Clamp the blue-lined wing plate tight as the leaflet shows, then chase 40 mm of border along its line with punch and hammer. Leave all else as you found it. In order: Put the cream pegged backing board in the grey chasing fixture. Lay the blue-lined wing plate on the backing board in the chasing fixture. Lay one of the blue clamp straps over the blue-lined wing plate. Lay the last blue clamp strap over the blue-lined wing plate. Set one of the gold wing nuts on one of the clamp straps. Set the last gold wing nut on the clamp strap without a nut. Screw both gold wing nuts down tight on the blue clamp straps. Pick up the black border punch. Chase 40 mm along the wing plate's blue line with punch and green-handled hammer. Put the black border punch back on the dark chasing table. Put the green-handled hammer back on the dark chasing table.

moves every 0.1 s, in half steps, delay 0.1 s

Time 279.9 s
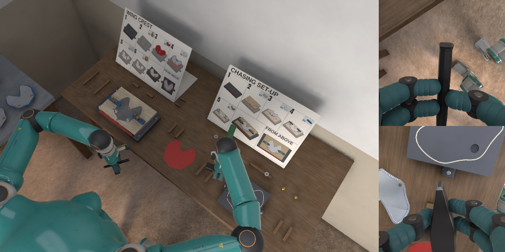C562 R522784348500600500461500408016t500483645i512514646m488519646e534720272 L415791359500600500530500405004t500512629i512491630m488491630e348743384

B487530521
B487528520
B488526518
B490523516
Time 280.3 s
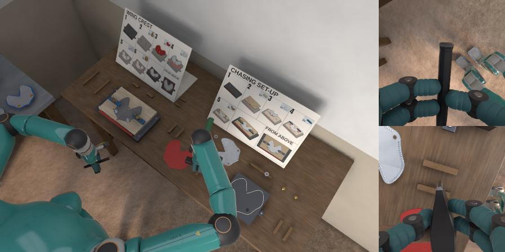C562 R502784356500600500467500405016t500483645i512514646m488519646e518720281 L395791360500600500536500407004t500512629i512491630m488491630e326743381

B492520514
B493517512
B495513509
B496509506
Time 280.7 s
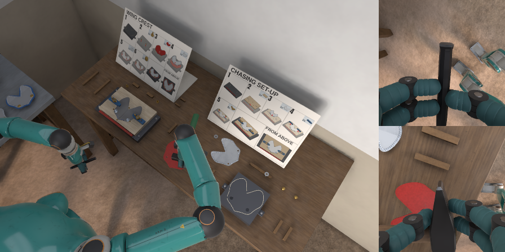C562 R489784360500600500471500404016t500483645i512514646m488519646e508720286 L382791360500600500540500408004t500512629i512491630m488491630e311743377

B498505504
hold
hold
hold
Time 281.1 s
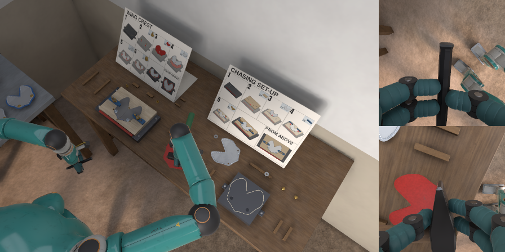C562 R486784361500600500472500404016t500483645i512514646m488519646e505720288 L379791360500600500541500409004t500512629i512491630m488491630e307743376

hold
hold
L497496464474472505500
L496494429446442511500
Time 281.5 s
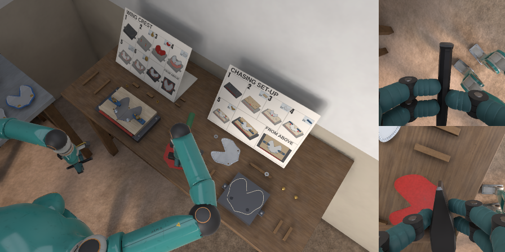C562 R486784361500600500472500404016t500483645i512514646m488519646e505720288 L379791359500600498544498410004t500512629i512491630m488491630e307743376

L501488423440432517500
L505480429440432521500
L510476437443432525500
L513474445443432529500
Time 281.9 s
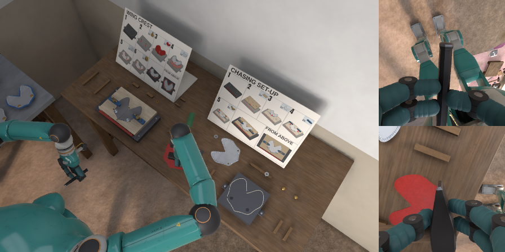C562 R487784361500600500472500404016t500483645i512514646m488519646e505720288 L380787341500589454583475451004t500512629i512491630m488491630e307750375

L520468454444434534500
L527462465442434537500
L533458477443436540500t500484490m500515489
L537456489445440541500
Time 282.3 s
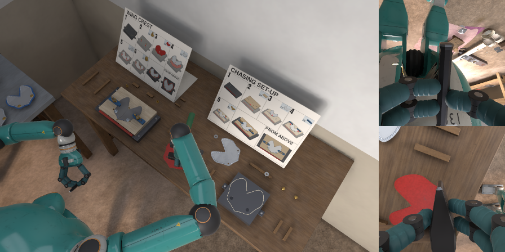C562 R487784361500600500472500404016t500483645i512514646m488519646e505720288 L385779331511563423599491508004t500512629i512491630m488491630e305756373

L540454501443442542500
L542454512441442545500
L544456524440446547500
L545460533438448547500
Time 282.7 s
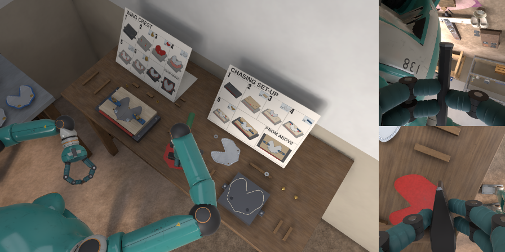C562 R487784361500600500472500404016t500483645i512514646m488519646e505720288 L395769332532534412582535544004t500512629i512491630m488491630e303759371

L546462546437450546500
L546464557435452545500
L543472566433454544500
L539478576431456544500
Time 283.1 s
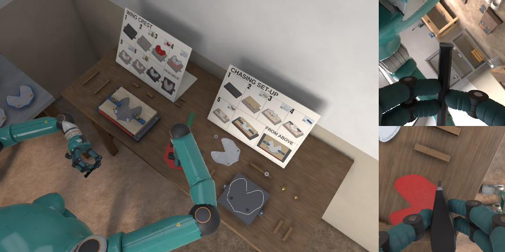C562 R487784361500600500472500404016t500483645i512514646m488519646e505720288 L406760343558508419544581540004t500512629i512491630m488491630e301760370

L535484585430458541500
L532488592426460540500
L526496598425460537500
R498498506501496496500 L519502604424462534500
